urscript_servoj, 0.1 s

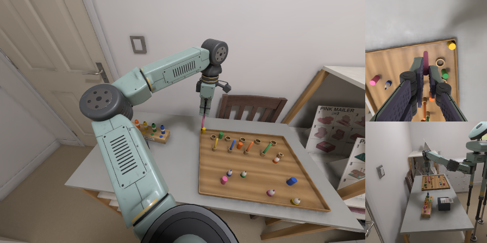R joints -49 110 74 99 68 102 45, 701 -33 236, 0 0 -100, 99 -16 0, 7. Torso joints 605. Base. Camera 239 11 581, 73 10 -67, 13 -99 0
servoj([-0.8619, 1.9145, 1.2899, 1.7195, 1.1798, 1.7774, 0.7821])
rq_move(239)
set_torso([0.605])
set_base([0.000, 0.000, 0.0000])

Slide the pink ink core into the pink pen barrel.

servoj([-0.9538, 1.8928, 1.2802, 1.6980, 1.2049, 1.8040, 0.8951])
rq_move(244)
